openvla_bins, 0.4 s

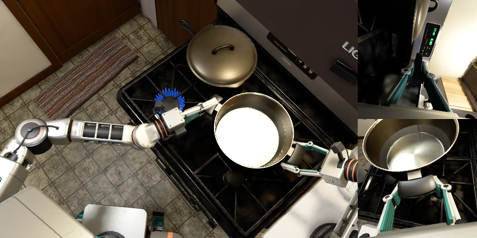R 377 122 991, -60 -12 79, 53 -80 29, 73. L 114 -51 1031, 89 -42 16, 1 -34 -94, 15. Camera 2029, 0 -33 -94

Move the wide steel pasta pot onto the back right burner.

136 132 147 128 128 126 113 134 134 147 128 127 127 0
